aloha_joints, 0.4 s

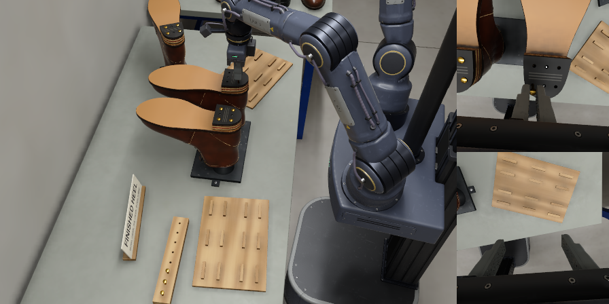R joints 7 13 2 90 -21 75 -1, 441 -323 292, 0 1 -100, 1 -100 -1, 82. L joints -38 42 -5 74 -13 76 45, 477 -32 275, 0 0 -100, 12 -99 0, 9. Torso joints 478. Base. Camera 211 971 1189, 18 -61 -77, -96 -27 -1
[-0.663, 0.730, -0.092, 1.290, -0.233, 1.328, 0.792, 0.08, 0.126, 0.230, 0.035, 1.579, -0.363, 1.313, -0.009, 0.75, 0.478, 0.000, 0.000, 0.000]

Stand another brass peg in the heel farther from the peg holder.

[-0.663, 0.732, -0.093, 1.300, -0.234, 1.314, 0.794, 0.00, 0.126, 0.229, 0.035, 1.579, -0.363, 1.313, -0.009, 0.75, 0.478, 0.000, 0.000, 0.000]
